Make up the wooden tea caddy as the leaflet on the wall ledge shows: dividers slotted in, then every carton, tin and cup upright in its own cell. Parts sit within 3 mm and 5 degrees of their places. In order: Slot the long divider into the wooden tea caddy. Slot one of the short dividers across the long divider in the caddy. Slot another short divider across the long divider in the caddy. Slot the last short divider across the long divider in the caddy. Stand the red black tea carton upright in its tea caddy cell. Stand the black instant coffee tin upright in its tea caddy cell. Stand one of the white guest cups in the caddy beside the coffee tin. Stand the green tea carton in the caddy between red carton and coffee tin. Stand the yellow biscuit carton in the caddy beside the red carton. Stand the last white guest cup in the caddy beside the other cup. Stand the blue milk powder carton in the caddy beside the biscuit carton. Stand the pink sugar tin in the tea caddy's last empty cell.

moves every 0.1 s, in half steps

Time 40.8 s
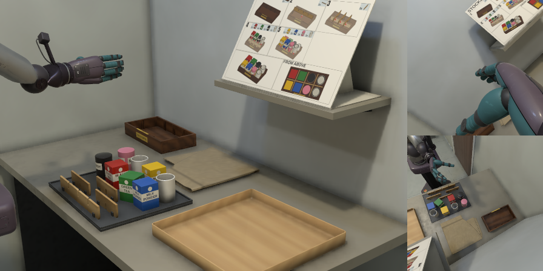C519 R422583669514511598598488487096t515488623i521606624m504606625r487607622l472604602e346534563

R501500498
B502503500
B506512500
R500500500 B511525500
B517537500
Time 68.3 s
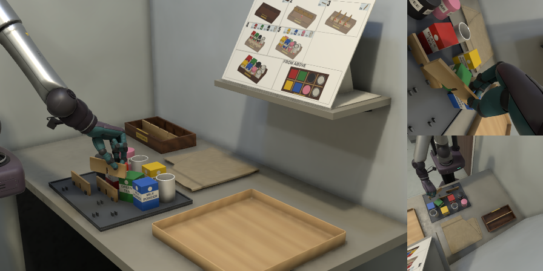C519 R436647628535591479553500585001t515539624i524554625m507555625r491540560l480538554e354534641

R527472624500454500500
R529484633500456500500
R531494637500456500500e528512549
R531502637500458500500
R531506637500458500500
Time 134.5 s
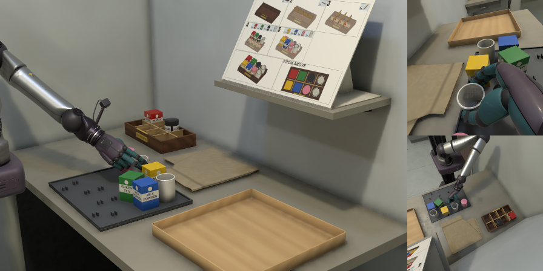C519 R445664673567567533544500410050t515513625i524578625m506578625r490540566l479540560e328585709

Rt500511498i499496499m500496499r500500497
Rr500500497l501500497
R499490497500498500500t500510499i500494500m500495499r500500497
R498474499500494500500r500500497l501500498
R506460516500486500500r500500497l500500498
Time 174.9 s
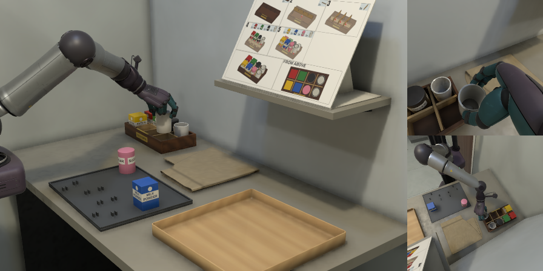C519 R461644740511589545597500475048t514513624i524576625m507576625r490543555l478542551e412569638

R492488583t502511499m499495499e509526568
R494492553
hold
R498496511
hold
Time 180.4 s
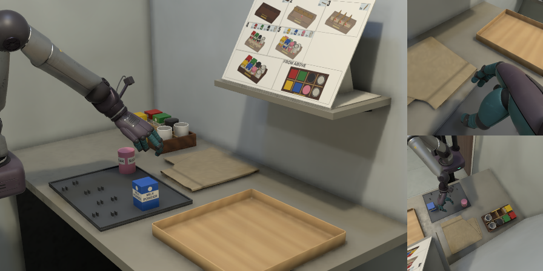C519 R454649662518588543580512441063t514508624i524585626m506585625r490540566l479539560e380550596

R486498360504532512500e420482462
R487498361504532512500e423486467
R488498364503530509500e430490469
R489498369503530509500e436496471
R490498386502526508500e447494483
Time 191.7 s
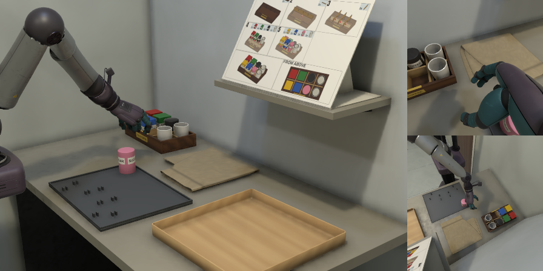C519 R437651716498585553599509490060t516509625i524584626m507584626r490540566l479539559e394551622

R491494366502452489500
R491494370501452491500
R490494379503456492500
R493494400503464492500
R493496426502474494500
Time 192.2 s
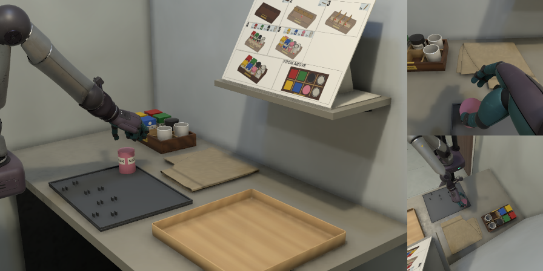C519 R435649691487585552598502522060t516509625i524584626m507584626r490540566l479539559e380548600

R497496457
R497498479501492498500
hold
hold
hold
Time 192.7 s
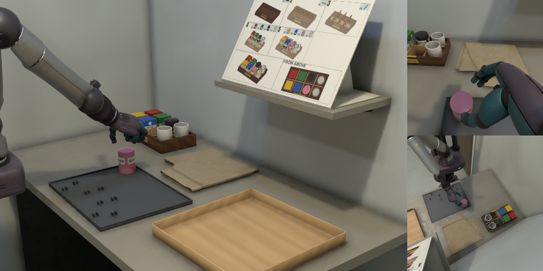C519 R435649685485585551596500529060t516509625i524584626m507584626r490540566l479539559e377549596

hold
hold
hold
R501500503
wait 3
R498498499
hold
hold
R495516511t499498500i500502500m500502500
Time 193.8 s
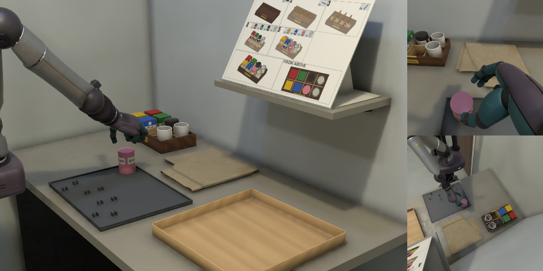C519 R435649685485585551596500529060t516509625i524584626m507584626r490540566l479539559e378549596

R493534522
R490550530
R490554527t500499500e579574465
R490552522e569570473
R493544515e555560481
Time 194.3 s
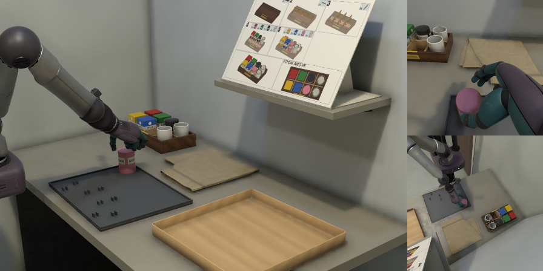C519 R434658690485585551596500529064t515507625i524586626m507586625r490540566l479539559e391560590

R495528508e535542487
R498514503e517522492
Re507508497
hold
hold
R498500499t500505500i500494500m500494500
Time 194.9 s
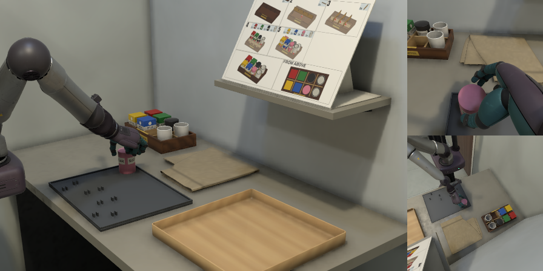C519 R433662691485585551596500529064t515507625i524586626m507586625r490540566l479539559e395566588

R498502499t500501500i499499500m500499500
Rt500506500i499497500m500497500r500500499l500500499
R498502499t500504500i500495500m500495500r500500501l500500501
Ri500495500l500500501
Rt500499500i500495500m500495500r500500501
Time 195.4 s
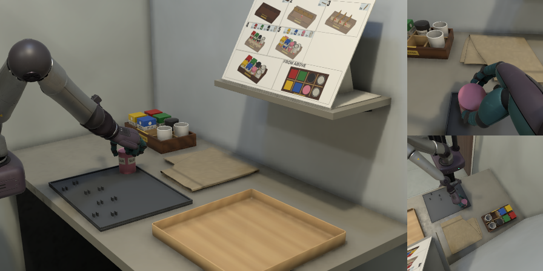C519 R433662691485585551596500529052t515513625i524579626m507580626r490540566l479539560e395566588

Rt500503500i500499500m500499500r500500499l500500499
R497500501t500508499i500498499m500498499r500500497l500500498
Rt500512499m500497499l501500497
Rt500510499i500497500r500500497
R499488502500502500500t501510499i499494500m500493499r500500497l501501497
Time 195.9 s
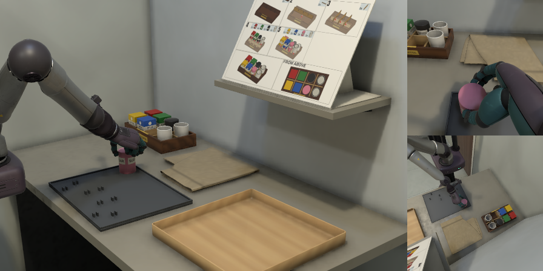C519 R433662691485585551596500529050t515514624i524579625m507579625r490540563l479539557e396567587

R499468502r500500497
R503446518500504500500r500500497l500500498
R509432546500508500500r500500497l500500498
R516430579500510500500
R521436604498510499500t501511499r500501497l500501498e483430630
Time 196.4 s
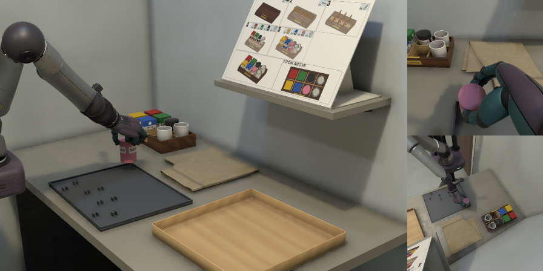C519 R435653697486585552597500525049t515514624i523577626m507578625r490540559l479540554e390556598

R525448616498508499500e494446634
R527456624500506500500
R529462625500506500500r499501499l500501498
R528468627501506498500
R528472627501506498500
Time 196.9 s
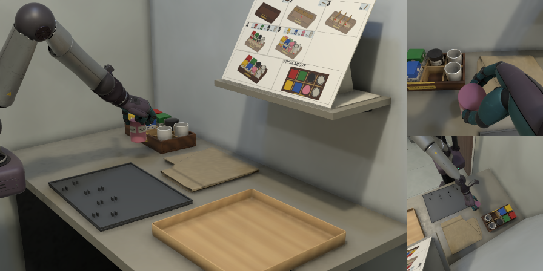C519 R441644722489585552598500521049t515514624i523577626m507578625r490541557l478542551e392549623

R528476627500506500500r500502499
R528478627500506500500e555546578
R528480627500506500500e555552581
R527482624500506500500e549556584
R527486617500506500500e539554587
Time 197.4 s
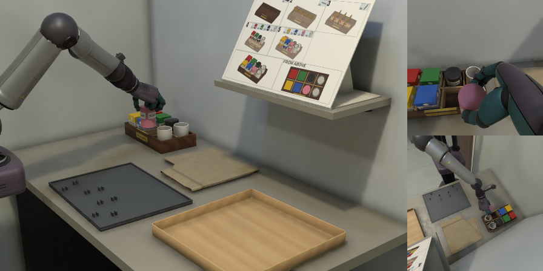C519 R447640749491585552599501517049t515514624i523577626m507578625r490543556l478542551e403558639

R522494600501508498500e529548581
R515502574501508498500
R509506546501508498500
hold
hold
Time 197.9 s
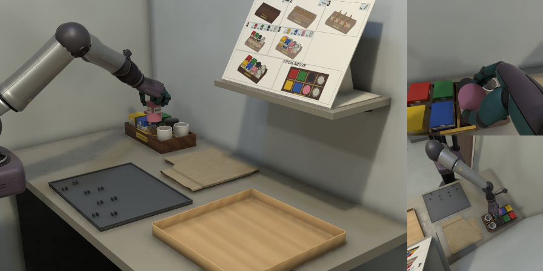C519 R450641764493585552599500512049t515514624i523577626m507578625r490543556l478542551e407565651

R500498500
hold
hold
hold
R499498497
hold
R499498494
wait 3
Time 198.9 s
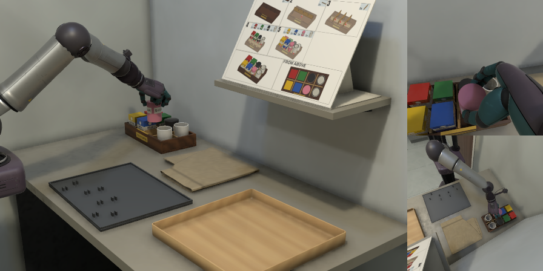C519 R450641764494585552599500511049t515514624i523577626m507578625r490543556l478542551e407565651

hold
R499520497
R499544497
R499570497
R499582497
R498580499e518536524
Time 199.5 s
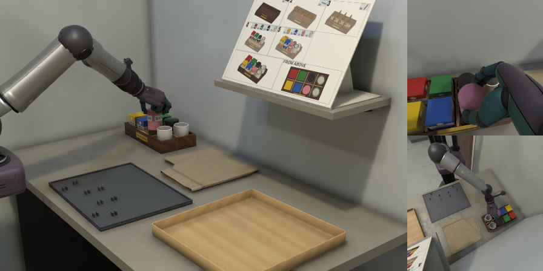C519 R451650764494585552599500512049t515514624i523577626m507578625r490543556l478542551e408568654

R499572497e519536519
R499554497
R497538498
R499520497
hold
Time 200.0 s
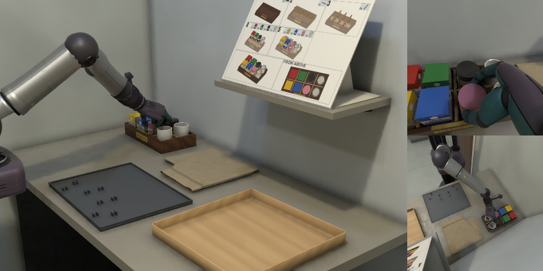C519 R450662764494585552599500512049t515514624i523577626m507578625r490543556l478542551e411573657

hold
R499498497
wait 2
R498500499t500506500i500498500m500497500
Rt499500500i500499500m500499500
Rt500498500i500502500m500502500
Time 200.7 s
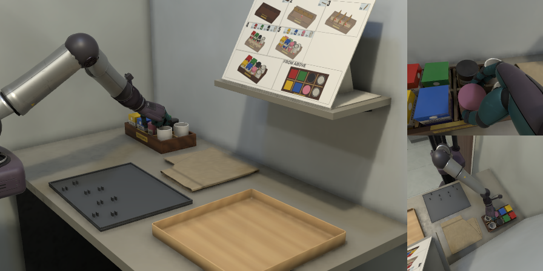C519 R450662764494585552599500511051t515512625i524578626m507578626r490543556l478542551e411573657

R499500497t500496500i500505500m500504500
Rt500496500i500505500m500505500
hold
Rt500499500i500502500m500502500r500498504l500499504
Rt500501500r500499504l500499503
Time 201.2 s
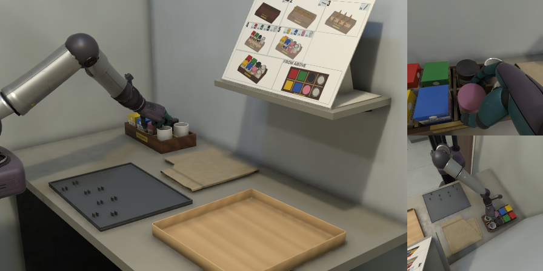C519 R450663764494585552599500511060t515508625i524583626m507584626r490542558l478541553e411573657

R498488499i500501500r500498507l501498505
R497468498r500500504l500500503
R488440492r500500503l500500503
R475414484r500500502l500500502
R471416482r500500502
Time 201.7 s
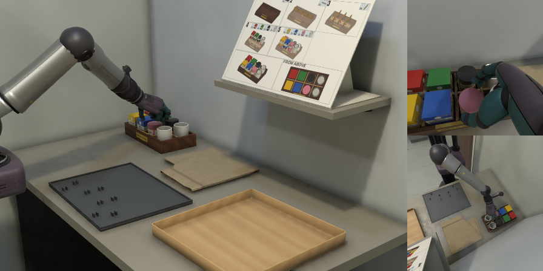C519 R448653763494585552599500511059t515509625i524584626m507584626r490541564l478540557e408569655

R478442486l500500501
R488474492r500499501l500500501
Rr500499501
Rr500499501
Rl501500501
R496492495t500494500i500506500m500506500
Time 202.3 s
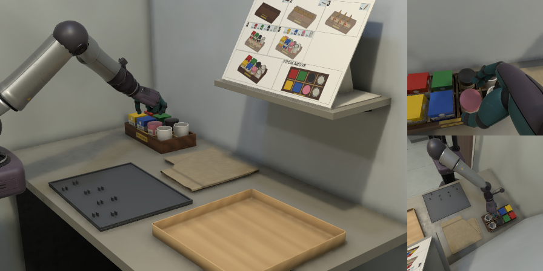C519 R446648762494585552599500511059t515509625i524584626m507584626r490540566l478540559e405564653

R481460488t500482500i500518500m500518500l501499501e490482482
R464424479t501481499i500520499m500521500e472460465
R449396472t500486498e455442455
R442388468e446438451
R444392469i500501499e445442453
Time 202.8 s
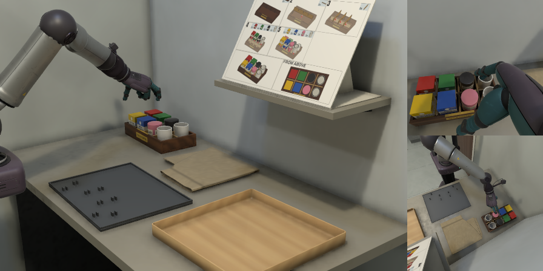C519 R438632757494585553599500511096t515489623i524605625m507606626r490540566l479539560e399556646

R447402471e448450455
R459420476e456462465
R469442482e469474475
R481466488e483486486
Re493496493
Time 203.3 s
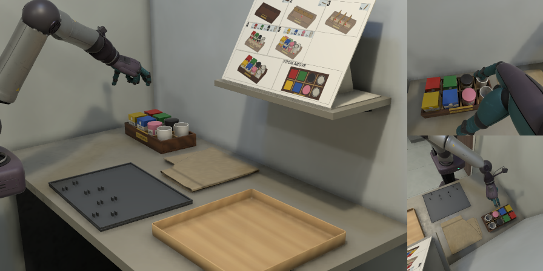C519 R431618754494585552599500511096t515488623i523601626m507606626r490540566l479539560e390548639

R495492497
hold
hold
hold
hold
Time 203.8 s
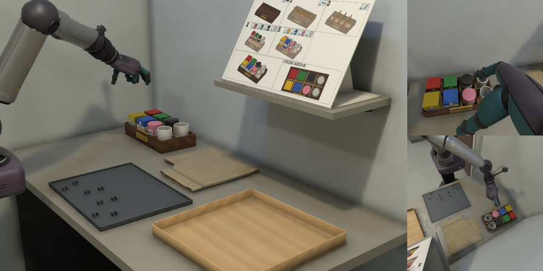C519 R431618754494585552599500512096t515488623i523601626m507606626r490540566l479539560e390548639

hold
hold
hold
hold
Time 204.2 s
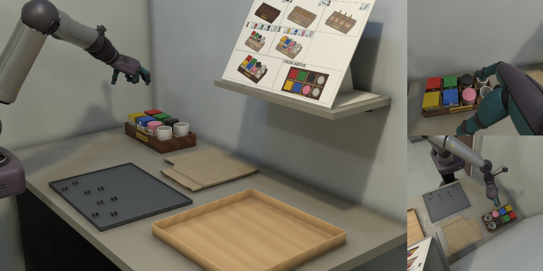C519 R431618754494585552599500512096t515488623i523601626m507606626r490540566l479539560e390548639

hold
hold
hold
hold
hold
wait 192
done
